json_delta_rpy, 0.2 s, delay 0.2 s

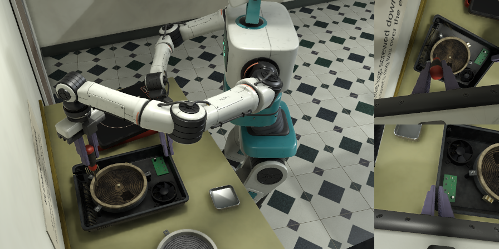R 337 187 56, -18 46 -87, 93 36 0, 8. L 552 371 222, 0 0 -100, -58 -82 0, 27. Base. Camera 248 1107 1035, 2 -74 -68, -100 -3 0

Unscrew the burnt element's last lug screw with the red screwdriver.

{"right": {"grip": 0.04}, "left": {"position": {"x": -1.0, "y": 10.7, "z": 0.6}, "rotation": {"roll": -0.1, "pitch": -0.1, "yaw": -23.1}, "grip": 0.00}}
